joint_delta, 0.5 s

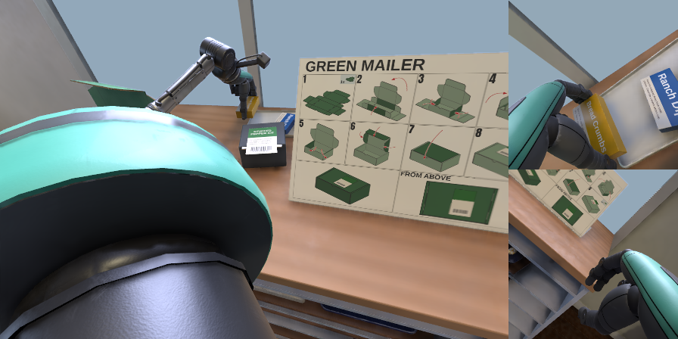R joints 50 100 -52 131 127 -29 -46, 412 -218 97, 20 27 -94, 54 77 33, 31, tips 15 24 125, 24 70 125, 6 70 125, -10 40 66, -21 39 60. L joints -31 63 59 93 51 -71 28, 369 706 85, 4 4 -100, -67 -74 -6, 86, tips 15 4 125, 24 -97 126, 7 -96 125, -10 -43 56, -22 -42 51. Torso joints 234. Base. Head 62 38. Camera 100 76 423, 28 70 -66, 88 -47 -12

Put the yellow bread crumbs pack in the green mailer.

R499500499500500501498501t500500500i500501500r500500500l500500500 L460325664729518398412485t500487502i500505501m500508500r500500500l500500500 B500500500 E500500
